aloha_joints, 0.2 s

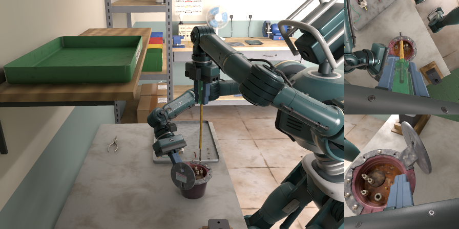R joints 81 15 -91 61 -50 74 -92, 495 39 100, -37 62 -69, 80 59 10, 0. L joints 118 9 -87 78 -63 103 -66, 422 -18 339, -1 0 -100, -65 76 0, 23. Torso joints 350. Base. Camera 568 956 703, -5 -92 -39, -100 5 -1
[2.063, 0.148, -1.513, 1.358, -1.105, 1.790, -1.152, 0.21, 1.421, 0.264, -1.581, 1.061, -0.864, 1.298, -1.603, 0.00, 0.350, 0.000, 0.000, 0.000]

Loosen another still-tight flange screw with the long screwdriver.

[2.063, 0.148, -1.514, 1.354, -1.104, 1.791, -1.153, 0.00, 1.417, 0.261, -1.589, 1.054, -0.872, 1.298, -1.603, 0.00, 0.350, 0.000, 0.000, 0.000]
